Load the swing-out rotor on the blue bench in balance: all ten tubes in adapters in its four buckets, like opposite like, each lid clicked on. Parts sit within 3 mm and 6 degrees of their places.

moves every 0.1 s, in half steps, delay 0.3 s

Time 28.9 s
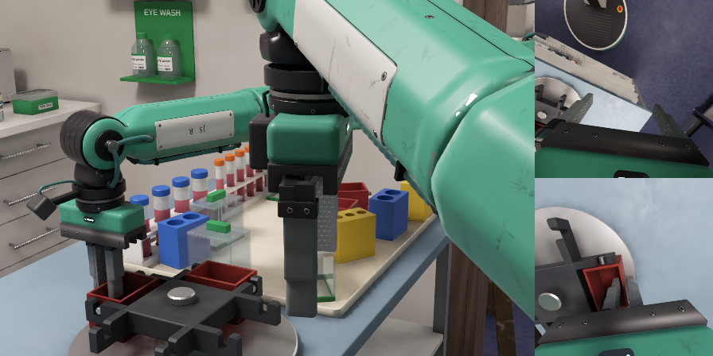C516 R443606484499600500411499546014e518552540 L509556382500600500481500402110e540526299

R502466501
R506434507499502502500
R525420527499508502500
R548434552500514500500
R561456576500518498500
R571480588500522498503
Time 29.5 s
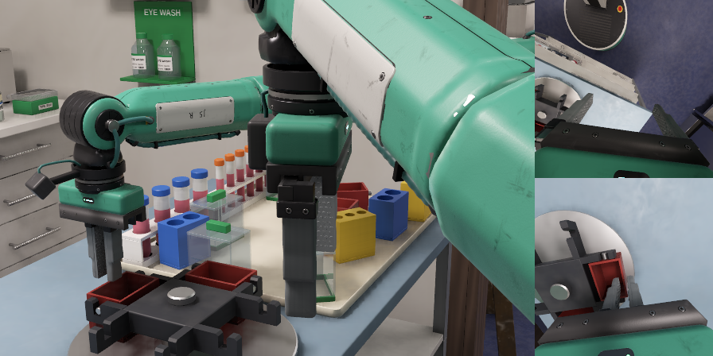C516 R444596486498600500412499548014e518547544 L508556382500600500481500402110e540526299

R575496591500524498500
R577500590500524500500
R577500588500522500500
R577500590500522498500
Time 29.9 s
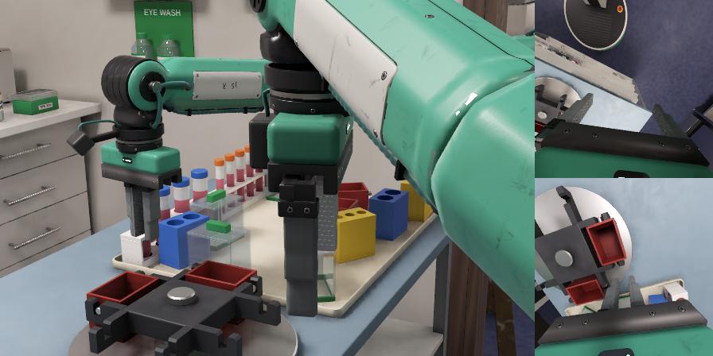C516 R458590503498600500421499561017e528546564 L509556382500600500481500402110e540526299

R577500590501524498500
R575502591501524498503
R575500589500524498500
R577500590500524498500
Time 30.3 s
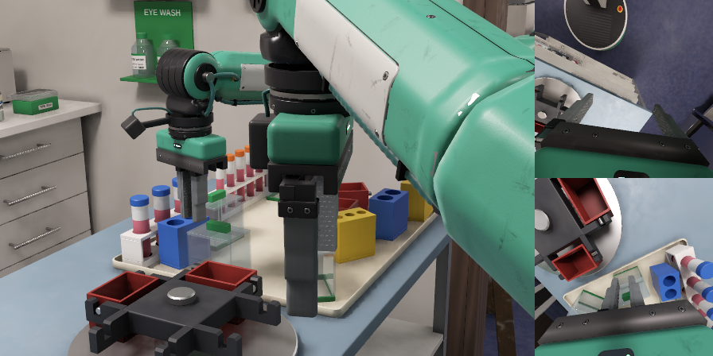C516 R473590521498600500432499573017e543547582 L509556382500600500481500402110e541526298

R577500590500524498500
R577500588500524498500
R575498589500522500500
R575498589500522500500
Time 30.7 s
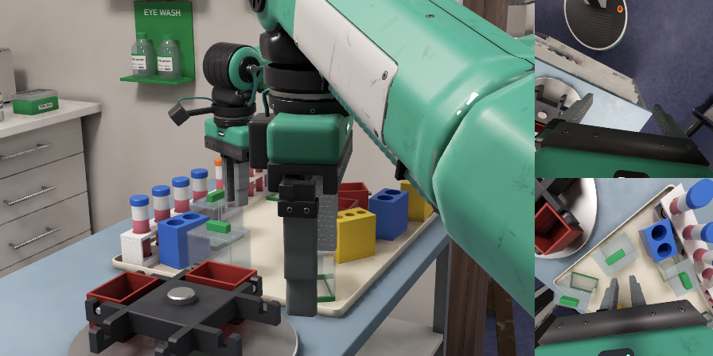C516 R489591539499600500445499584020e562547596 L509556382500600500481500402110e541526299

R577500588500524498500
R576500587500524498500
R574498587500524500500
R576498587500522500500
